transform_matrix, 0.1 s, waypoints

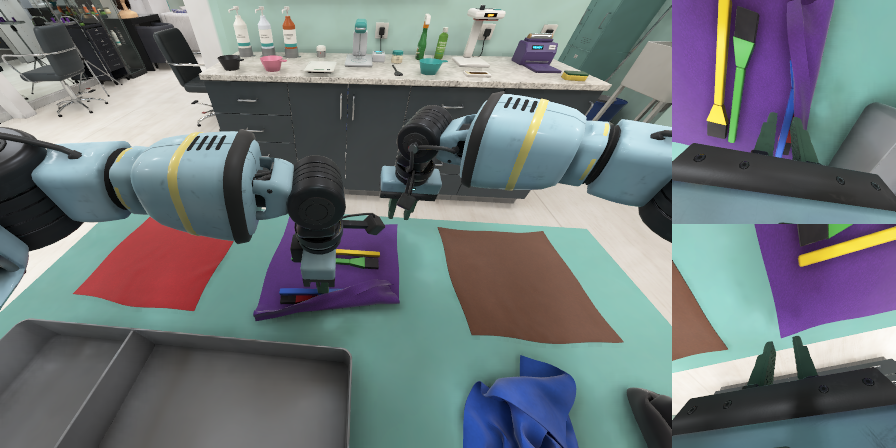R 619 -148 877, 15 -1 -99, 10 99 0, 25. L 447 23 867, 0 -1 -100, -100 2 0, 20. Base. Head 0 46. Camera 211 0 1262, 70 0 -72, 0 -100 0
right matrix: -0.984 0.101 0.149 0.619 0.100 0.995 -0.013 -0.148 -0.149 0.003 -0.989 0.877; gripper: 0.025
left matrix: -0.024 -1.000 -0.002 0.447 -1.000 0.024 -0.006 0.023 0.006 0.002 -1.000 0.867; gripper: 0.020
base: 0.000 0.000 0.000
head: -0.001 0.801

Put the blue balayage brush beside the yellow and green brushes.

right matrix: -0.983 0.107 0.149 0.620 0.106 0.994 -0.014 -0.148 -0.150 0.002 -0.989 0.878
left matrix: -0.025 -1.000 -0.005 0.441 -1.000 0.025 -0.006 0.025 0.006 0.005 -1.000 0.865
head: -0.006 0.800
